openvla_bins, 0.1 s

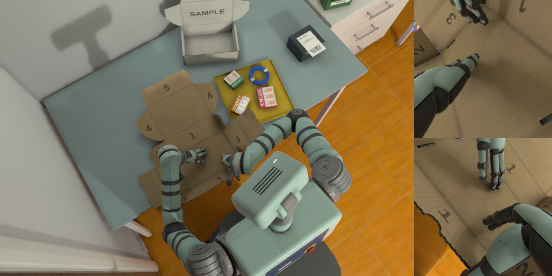R 96 128 1481, 18 53 83, -57 -63 53, 81, tips 13 -11 103, 17 89 104, 3 90 105. L -76 106 1526, -13 43 89, -78 51 -36, 25, tips 46 -87 63, 23 -120 81, 3 -129 85. Base. Camera 2256, -2 -34 -94

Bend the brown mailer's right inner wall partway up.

126 125 130 125 130 128 255 128 128 128 128 128 128 128 128 128 128 128 128 128 128 128 31 128 128 128 128 128 128 128 128 128 128 128 128
